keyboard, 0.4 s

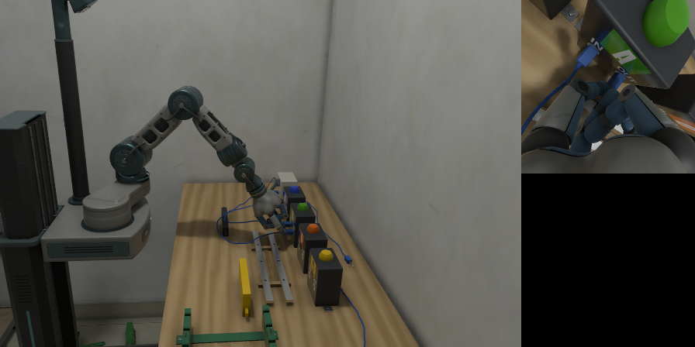R 101 706 1373, 52 85 6, 11 1 -99, 6, tips 0 -10 159, -23 0 99, 0 14 159, 10 0 138. Base. Camera 770, 1 34 94, 100 -4 0

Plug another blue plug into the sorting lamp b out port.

> a28 r81 s21 e11 j2 x2 thumb 0 -3 -1 middle 0 -3 -1 B 1 0 0.0
